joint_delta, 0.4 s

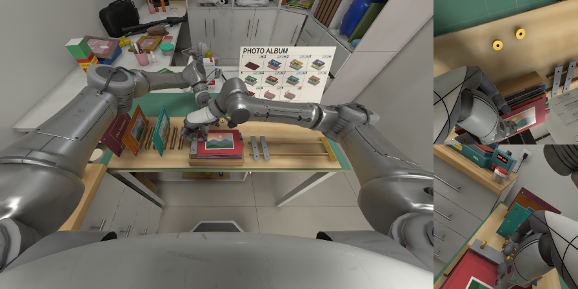R joints 61 38 -63 124 77 -54 3, 461 84 88, -11 16 -98, -2 99 17, 6, tips 17 36 122, 19 67 124, 7 49 68, -11 47 60. L joints 81 27 -100 47 -31 99 -132, 549 -2 102, -92 -38 1, 1 2 100, 5, tips 16 -36 134, 17 -66 135, 7 -47 80, -11 -43 71. Torso joints 621. Base. Head 0 55. Camera 129 0 540, 57 0 -82, 0 -100 0

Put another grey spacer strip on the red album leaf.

R497499497499494500501494t501505499i501494497m500499500r500499500 L500500500500500500500499t500500500i500500500m500500500r500500500 B500500500 E500500
